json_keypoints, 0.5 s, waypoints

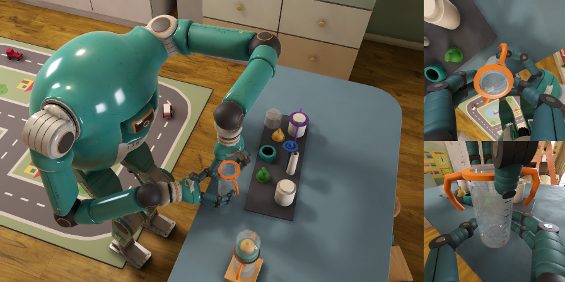R 453 5 838, 63 75 -22, 76 -65 1, 53, tips 0 -35 146, 12 34 147, -12 34 147. L 458 11 916, 3 3 -100, -39 -92 -4, 58, tips 0 39 145, 12 -36 146, -12 -36 146. Base. Camera 784 -602 1893, -34 54 -77, 84 54 0
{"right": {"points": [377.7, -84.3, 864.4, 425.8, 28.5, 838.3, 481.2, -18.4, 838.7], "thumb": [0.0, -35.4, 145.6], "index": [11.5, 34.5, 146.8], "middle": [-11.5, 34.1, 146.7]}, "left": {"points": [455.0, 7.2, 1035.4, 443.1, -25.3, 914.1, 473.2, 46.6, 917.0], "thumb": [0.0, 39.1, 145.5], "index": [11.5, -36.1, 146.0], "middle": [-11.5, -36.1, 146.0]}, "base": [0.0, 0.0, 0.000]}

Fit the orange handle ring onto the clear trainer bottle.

{"right": {"points": [377.9, -84.2, 864.3, 431.6, 23.9, 838.4, 475.6, -13.3, 838.7], "thumb": [0.0, -23.7, 143.4], "index": [11.5, 24.7, 145.4], "middle": [-11.5, 25.3, 145.6]}, "left": {"points": [455.1, 7.3, 1037.5, 439.5, -34.2, 915.8, 477.0, 55.5, 919.3], "thumb": [0.0, 48.9, 145.3], "index": [11.5, -45.8, 146.0], "middle": [-11.5, -45.8, 146.0]}, "base": [0.0, 0.1, 0.000]}
